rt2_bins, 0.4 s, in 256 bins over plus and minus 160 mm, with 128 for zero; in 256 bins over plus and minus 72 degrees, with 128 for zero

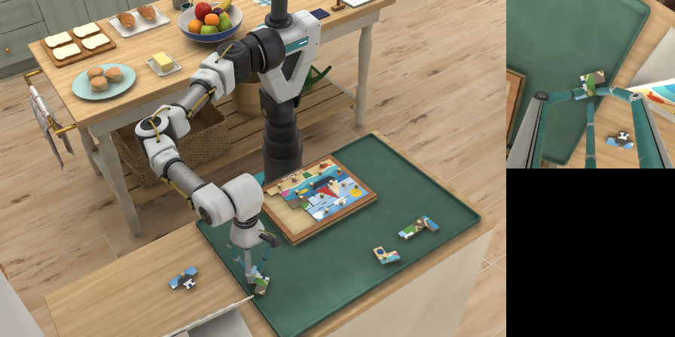R 587 -494 48, 0 0 -100, -9 -100 0, 27, tips 0 -20 200, 17 10 200, -17 10 200. Base. Camera 1322 -860 1193, -64 35 -69, 53 84 -7

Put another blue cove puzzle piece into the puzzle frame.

0 129 129 114 128 128 128 227 128 131 127 123 126 127 133 126 127 128 128 128
